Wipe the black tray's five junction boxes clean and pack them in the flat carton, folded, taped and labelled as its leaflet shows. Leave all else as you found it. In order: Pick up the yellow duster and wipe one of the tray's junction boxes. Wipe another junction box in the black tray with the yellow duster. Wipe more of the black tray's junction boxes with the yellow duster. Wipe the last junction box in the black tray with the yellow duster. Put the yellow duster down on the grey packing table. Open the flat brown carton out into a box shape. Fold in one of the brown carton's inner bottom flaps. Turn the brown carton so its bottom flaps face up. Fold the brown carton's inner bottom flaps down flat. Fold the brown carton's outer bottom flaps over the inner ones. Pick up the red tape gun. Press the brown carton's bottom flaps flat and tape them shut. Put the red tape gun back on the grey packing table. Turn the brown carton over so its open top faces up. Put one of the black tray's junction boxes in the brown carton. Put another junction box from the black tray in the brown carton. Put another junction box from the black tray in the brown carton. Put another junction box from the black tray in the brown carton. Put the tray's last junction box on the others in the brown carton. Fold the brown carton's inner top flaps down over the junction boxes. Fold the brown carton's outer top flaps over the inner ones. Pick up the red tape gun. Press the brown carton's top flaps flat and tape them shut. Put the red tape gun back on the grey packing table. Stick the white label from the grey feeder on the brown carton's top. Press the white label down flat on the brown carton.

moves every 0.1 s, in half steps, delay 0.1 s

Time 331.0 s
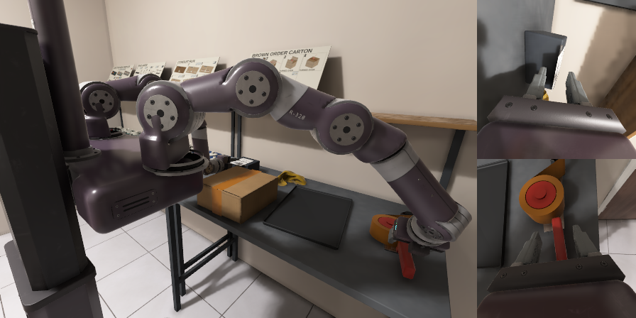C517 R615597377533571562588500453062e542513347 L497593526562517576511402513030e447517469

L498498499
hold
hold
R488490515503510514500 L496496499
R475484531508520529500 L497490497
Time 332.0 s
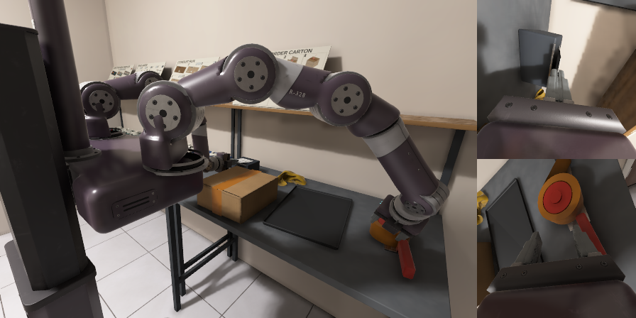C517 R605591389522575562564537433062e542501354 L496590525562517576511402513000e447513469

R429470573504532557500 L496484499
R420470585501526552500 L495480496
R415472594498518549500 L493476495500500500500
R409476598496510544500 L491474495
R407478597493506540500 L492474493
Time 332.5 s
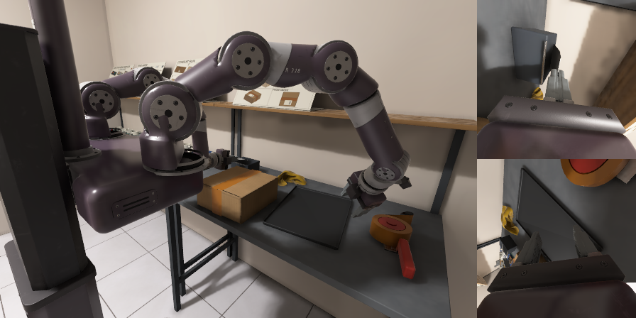C517 R586584409500579561518560422062e539488367 L495585524562518576511402514000e447508469

R405478592490504537500 L494474493
R402480589488502536500 L493474495
R398480583485502535500 L491474495
R393480577483506534500 L492476493
R395478573478514534500 L494480493
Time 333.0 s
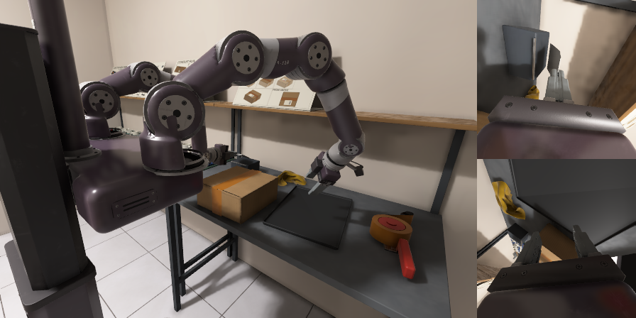C517 R561579434476581553494553415062e532481384 L494578523562518576511402514000e447501468

R400478571474520535500 L493484495
R414480563471526532500 L493484495
R427482557470532529500 L495484496
R434482554469538525500 L496484494
R438482549470540523500 L496484494
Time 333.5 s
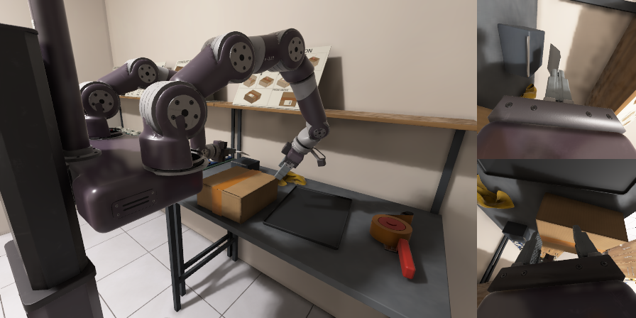C517 R537574452461583540463525411062e522476399 L493574521562518576511402514000e446496467

R448484540474534518500 L493484495
R459488529480526512500 L493484495
R476492517491514507500
L499496497
hold
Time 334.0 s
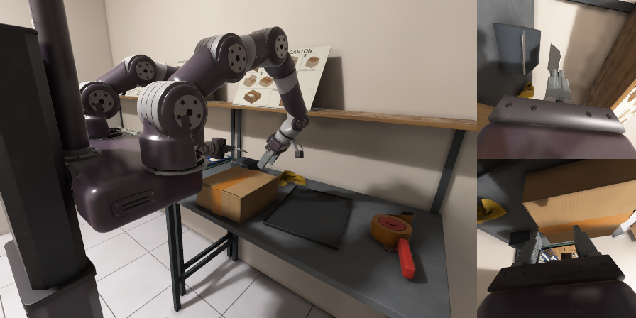C517 R525571462459585533438501422062e515474407 L492571521562518576511402514000e445493467

R501498498500500500500
hold
hold
hold
hold
R499500497
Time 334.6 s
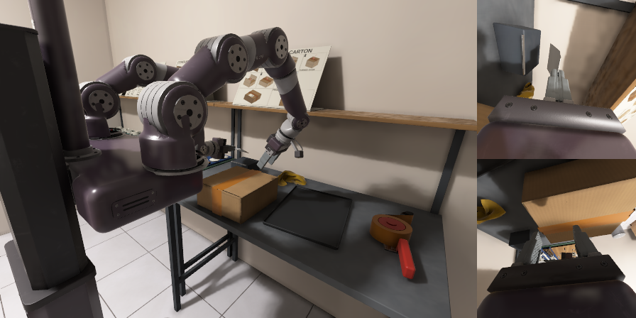C517 R525571462459585533438500422062e515474407 L492571521562518576511402514000e445493467

R500500496 L501498498
R500500496
L499498497
hold
hold
B496500500
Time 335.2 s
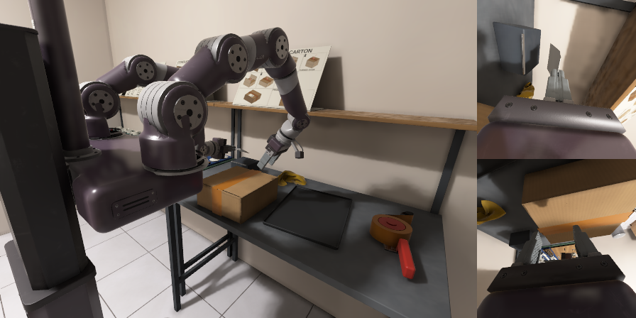C517 R525572461459585533438500422062e515474407 L492571520562518576511402514000e446493467

B485500500
B470499501
B458499501
B455499501
B461500500
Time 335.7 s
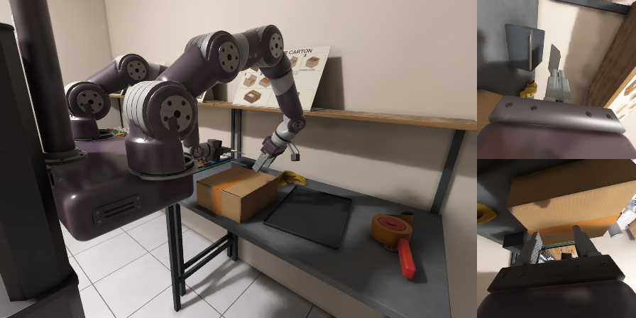C517 R518572453459585533438500422062e508473397 L485571512562518576511402514000e438493458

B474500500
hold
hold
hold
hold
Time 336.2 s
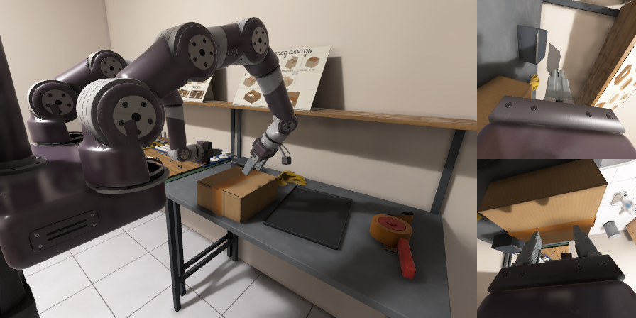C517 R511572444459585533438500422062e501474389 L478571503562517577511402513000e431493449

hold
hold
hold
hold
hold
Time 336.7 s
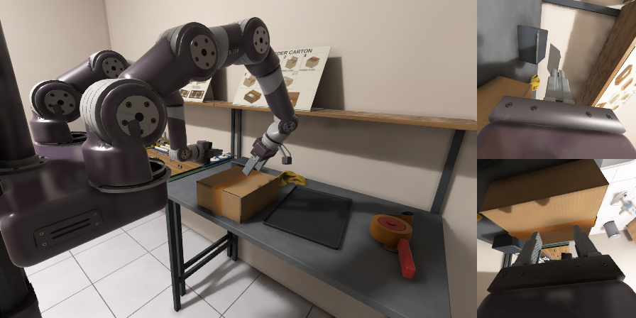C517 R511571443459585533438500422062e501474389 L477571502562517576511402513000e431493449

hold
R497496497500500500460 L506494472498500499500
R497498497500500500460 L518492447
R499498497500500500460 L525488424496500499500
R501498498500500500470 L527486408496500500500
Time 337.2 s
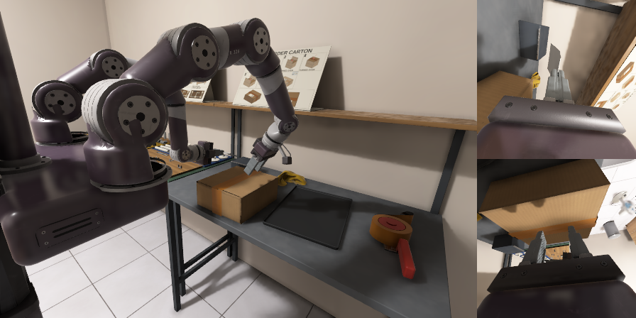C517 R511572444459585533438500422030e501474389 L480570498562518576511402515000e434492445

L522484399
L513484398497498501500
R496498499 L505482397499498502500
L498480400
L492480415502500501500
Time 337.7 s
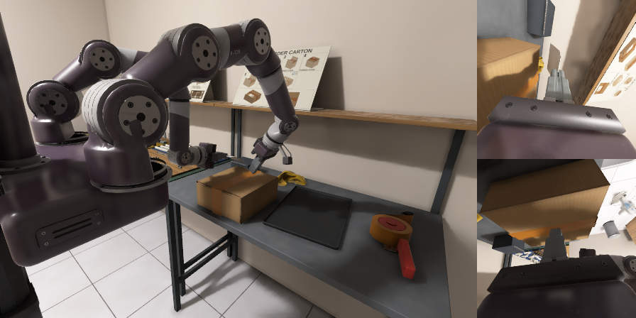C517 R511572444459585533438500421000e501474389 L484567471561521576512402518000e443486425

L490482436502500501500
L492490465
hold
hold
hold
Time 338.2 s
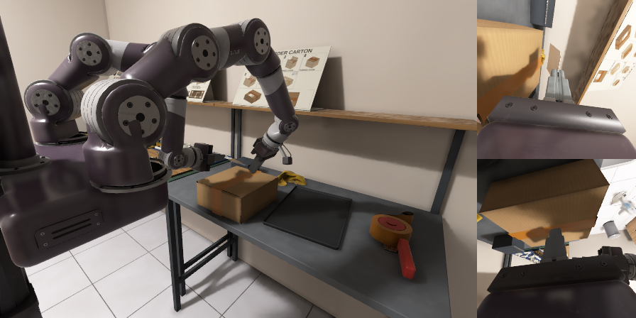C517 R511572443459585533438500422000e501474389 L483563457561521576513402517000e445483412

hold
hold
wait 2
R496498500
hold
hold
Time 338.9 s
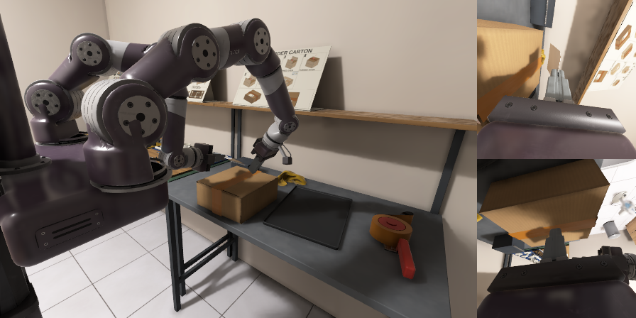C517 R511572444459585533438500422000e501474389 L483563457561521576513402516000e445483412

hold
R501506520 L496512509
R503514537500498500500 L497526518500498500500
R501522530 L498536516
R499528513 L497542507
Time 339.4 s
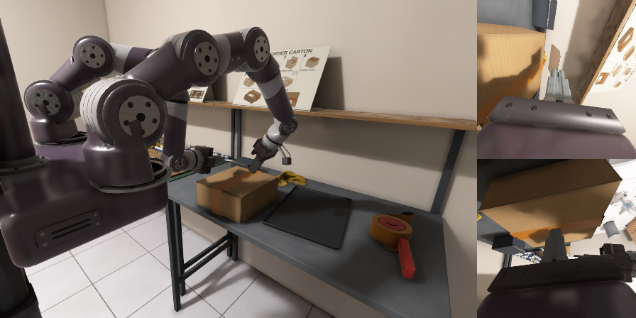C517 R511574448458585532439500421000e501478391 L483567460560521577512402517000e446486414

R498530499 L494540498499500502500
R497528497 L495536496497500503500
R497526497 L495532496491500507500
R498522499 L495528496484500513500
R497518501 L494524493482500514500
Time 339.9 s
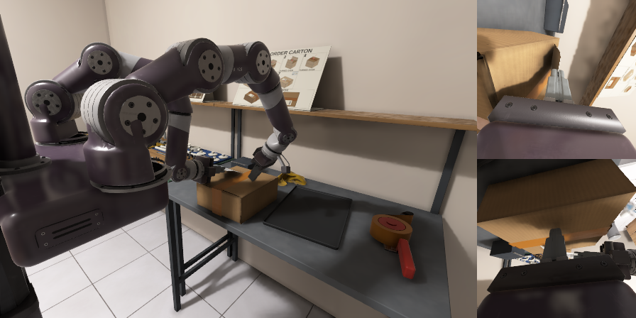C517 R511582449458585532439500421000e502484394 L482578460559527576516404521000e448494415

R498516499 L494520493482500514500
R498512499 L495516496482500512500
R498512499 L496512499488500510500
R498514499 L496508499493500506500
hold
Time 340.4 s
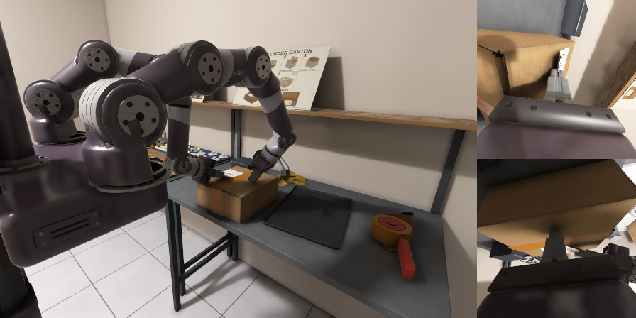C517 R511584449458585533439500421000e503487394 L482583459556543571527410534000e447489417

hold
hold
L500500500500500500500
hold
hold
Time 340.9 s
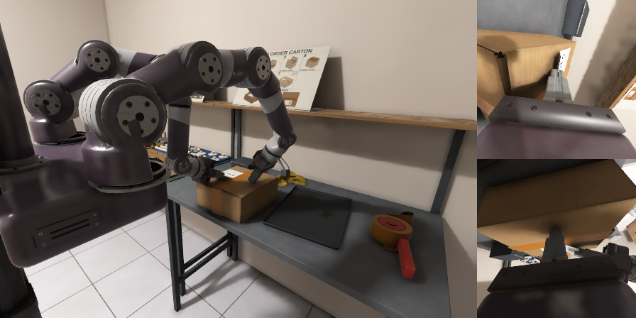C517 R511584449458585533439500421000e503487394 L482583459555544571527410534000e447489417

hold
hold
L500498500500500500514
L500498500500500500512
hold
hold
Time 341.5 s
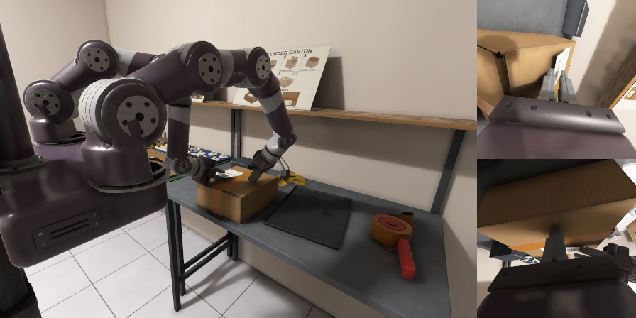C517 R511584449458585533439500421000e503487394 L482583459555543571527410534012e447489417

hold
hold
hold
hold
L499500502
L501500503
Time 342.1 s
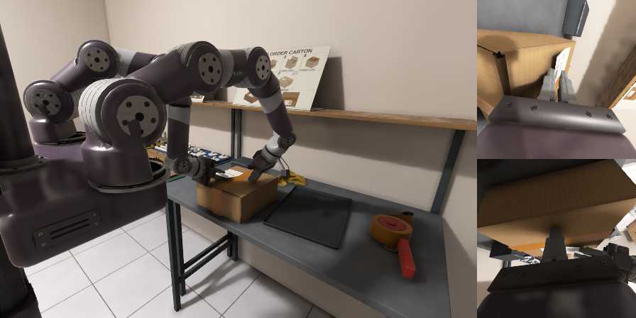C517 R511584449458585533439500421000e503487394 L482583459555543571527410534012e447489417

hold
hold
hold
L500500500
L496496494
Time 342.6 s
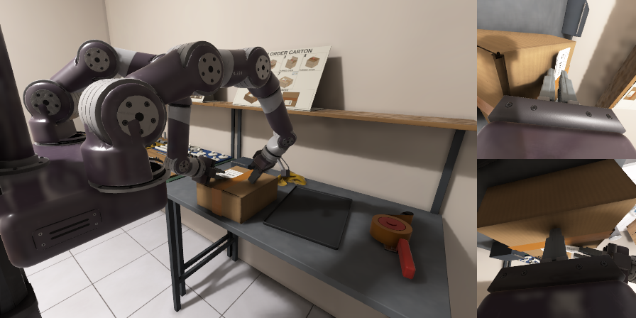C517 R511584449458585533439500421000e503487394 L482583459555543571527410534012e447489417

L490490488
L481490478
L477492472
L474492468497500501500
L475488469495500502500
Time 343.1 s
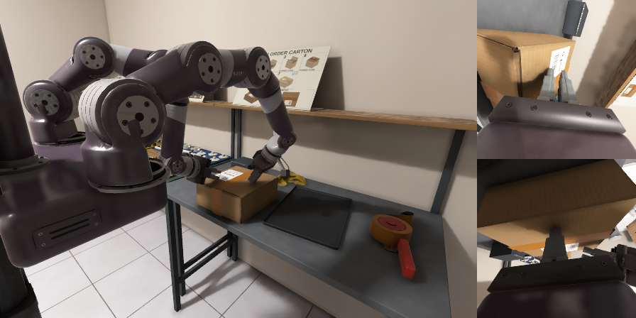C517 R511584449458585533439500421000e503487394 L478581454556544571527410534013e447487414

L483480478493500506500
L490472488491498507500
L500468500490500509500
L507468509490500509500
L505480508493500506500
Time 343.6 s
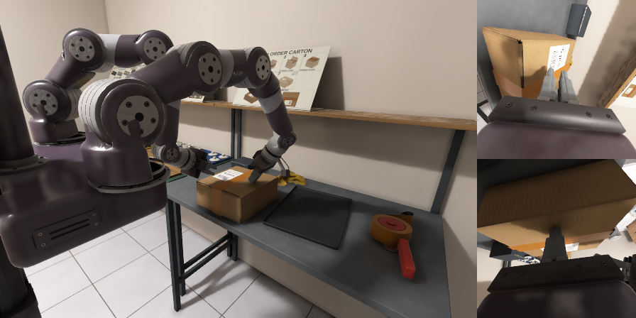C517 R511584449458585533439500421000e503487394 L475574450553552567532415541013e443477410

hold
hold
hold
L522494526494500504500
L542490553488500508500
L553494569491500507500
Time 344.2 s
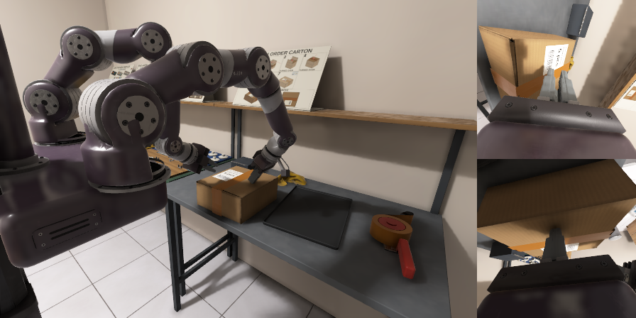C517 R511584449458585533439500421000e503487394 L477572452551556565535417544013e441471413

L557504573
L557516573
L551526567
L541532554
L530536539
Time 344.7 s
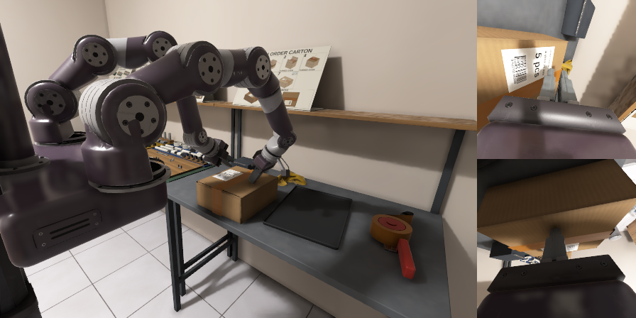C517 R511584449458585533439500421000e503487394 L492575471549560563537420547013e441475425

L517534522
L507528509
L502518501
L501512498
hold
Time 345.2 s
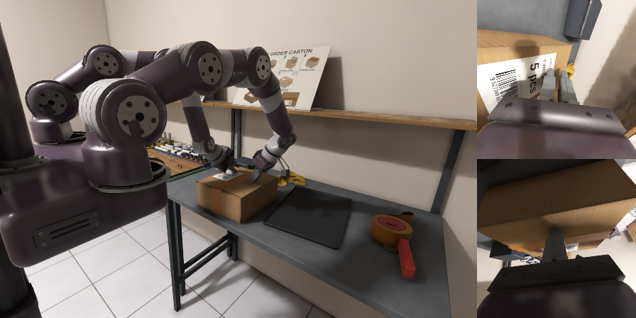C517 R511584449458585533439500421000e503487394 L496583477549560563537420547013e444484430

hold
R498516499 L496504494
R498518499 L492502488
L483504476
L475504469
